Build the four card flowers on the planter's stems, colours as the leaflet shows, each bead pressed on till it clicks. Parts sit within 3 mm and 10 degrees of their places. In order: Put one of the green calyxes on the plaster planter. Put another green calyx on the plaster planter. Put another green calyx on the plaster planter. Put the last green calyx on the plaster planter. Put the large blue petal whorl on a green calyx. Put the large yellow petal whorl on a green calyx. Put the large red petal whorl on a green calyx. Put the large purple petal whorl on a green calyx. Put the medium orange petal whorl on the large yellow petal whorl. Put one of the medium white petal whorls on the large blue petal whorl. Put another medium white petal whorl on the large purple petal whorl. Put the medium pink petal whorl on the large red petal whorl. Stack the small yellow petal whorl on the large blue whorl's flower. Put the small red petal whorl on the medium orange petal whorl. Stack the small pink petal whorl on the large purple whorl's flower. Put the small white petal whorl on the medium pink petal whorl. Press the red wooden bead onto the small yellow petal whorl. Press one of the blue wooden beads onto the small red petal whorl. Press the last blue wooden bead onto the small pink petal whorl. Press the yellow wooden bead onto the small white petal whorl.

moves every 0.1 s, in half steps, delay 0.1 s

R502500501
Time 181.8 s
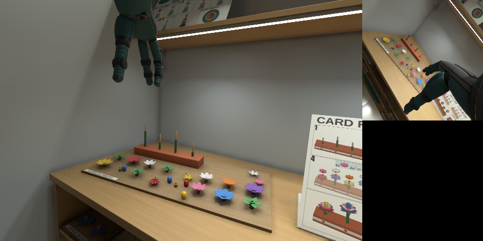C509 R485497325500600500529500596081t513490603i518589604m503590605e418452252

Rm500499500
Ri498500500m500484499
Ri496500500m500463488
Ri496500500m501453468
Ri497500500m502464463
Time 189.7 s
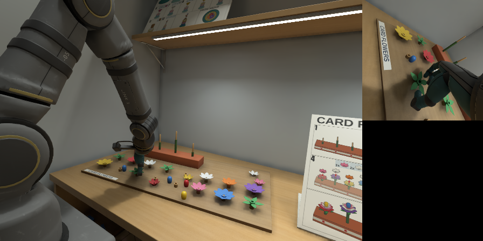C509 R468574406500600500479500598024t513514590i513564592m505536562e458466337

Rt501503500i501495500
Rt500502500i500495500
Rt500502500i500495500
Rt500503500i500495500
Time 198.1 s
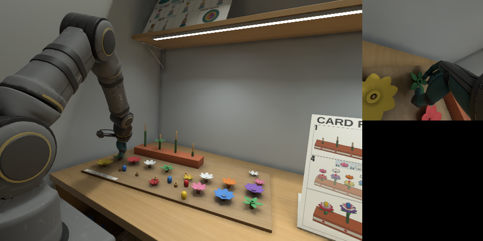C509 R442575440500600500480500598016t514519591i514557592m506537562e452477356

Rt500502500i500499500
Rt500502499i500498499m500499499
Rt500501499m500500497
Rt500503499i500496499
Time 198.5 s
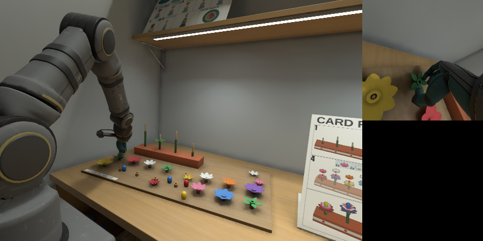C509 R442574440500600500480500598014t514520591i515555592m506537562e452476356

Rm500500497
hold
hold
R501484498
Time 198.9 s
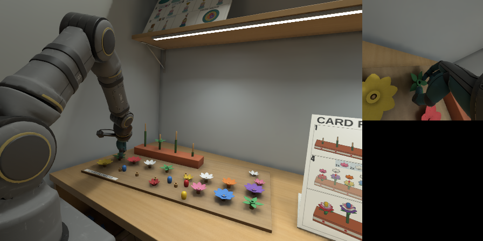C509 R442574440500600500480500598012t514521591i515554592m506537558e452476356

R502464501500502500500
R511428510500514500500t500502499i500497499m500500499
R523400520500530500500
R535384533500542500500
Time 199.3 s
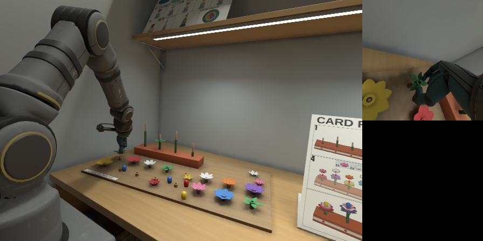C509 R443567441500600500484500599011t514522591i515553592m506537558e450474354

R545382543500548500500t500502499
R553388549500550500500
R559394556500548500500e456514517
R566404562501548498500e469528536
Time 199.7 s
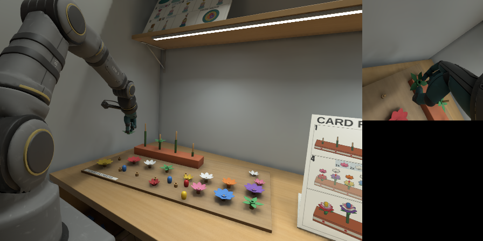C509 R451547449499600500512501599011t514522591i515554592m506537557e439471350

R568416567501546498500
R562444559501540498500
R552472547500530500500
R533492528
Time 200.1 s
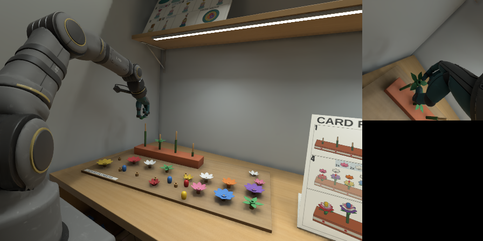C509 R461534460500600499538501593011t514522591i515554592m506537557e435477358

hold
hold
hold
R502512501496500492500
R503524503492498487500
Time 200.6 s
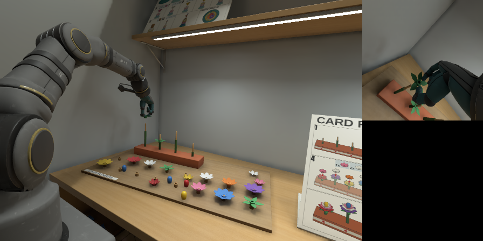C509 R464534462500600499542501591011t514522591i515554592m506537557e436481362

R503536505
R501538503496498494500
R501544498
R501550498
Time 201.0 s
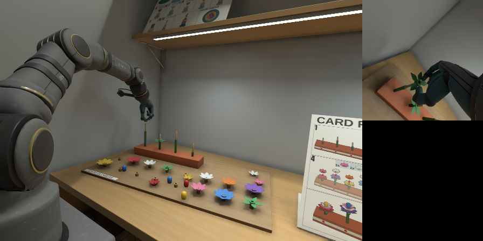C509 R465539463506600495541502591011t514522591i515554592m506537557e435484364

R503550499
R503544499t500502499i501496499
R503528499t500500499i500500499m500500501
Rt499495500i499506500m500500503
